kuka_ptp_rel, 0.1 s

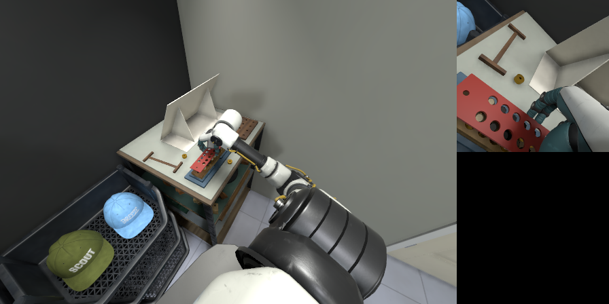R joints 10 44 118 42 -82 3, 469 -376 91, 1 -9 -100, 96 27 -1, 52, tips 15 12 124, 24 79 125, 7 79 125, -10 42 56, -22 42 51. Torso joints 378. Base. Head -46 45. Camera 63 -72 603, 48 -50 -72, -72 -70 1

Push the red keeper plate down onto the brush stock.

PTP_REL {A1 -0.05, A2 -0.29, A3 -0.41, A4 -0.22, A5 0.26, A6 -0.38}
GRIP(37.4)
